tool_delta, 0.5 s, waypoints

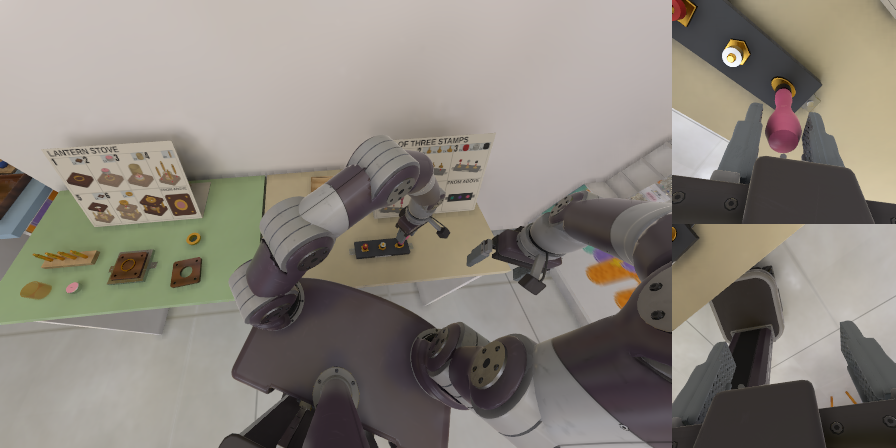R 373 507 178, 1 100 1, 94 0 -33, 94. L 236 679 350, 1 100 0, 82 -1 57, 37. Base. Camera 783, 0 87 50, 100 0 0

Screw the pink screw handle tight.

R500500500500500500500 L501500500500500373500 B500500500
